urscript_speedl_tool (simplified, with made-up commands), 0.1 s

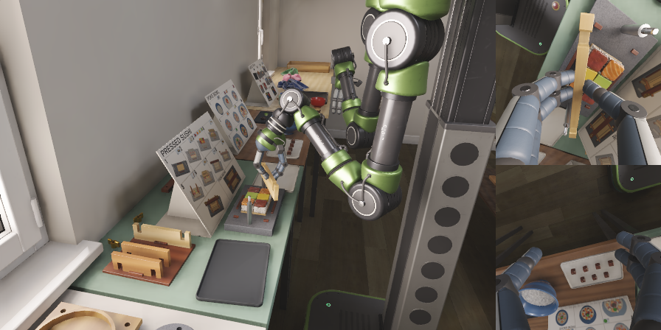R 406 416 1550, 0 100 0, -41 0 -91, 92, tips 0 -55 145, 12 54 147, -12 54 147. L 73 485 1005, 2 100 2, -98 3 -20, 6, tips 0 12 145, 12 -11 147, -12 -11 147. Base. Camera 1428, 0 41 91, 100 0 0

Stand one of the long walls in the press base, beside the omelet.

right: speedl(in_tool([0.000, 0.000, 0.000, 0.00, 0.00, 0.00]), a=5)
right: rq_move(68)
right: set_thumb([0.000, 0.000, 0.000])
right: set_index([0.000, 0.000, 0.000])
right: set_middle([0.000, 0.000, 0.000])
left: speedl(in_tool([-0.007, -0.001, 0.066, 0.00, 0.05, 0.87]), a=5)
left: rq_move(255)
left: set_thumb([0.000, 0.000, 0.000])
left: set_index([0.000, 0.000, 0.000])
left: set_middle([0.000, 0.000, 0.000])
set_base([0.000, 0.000, 0.00])
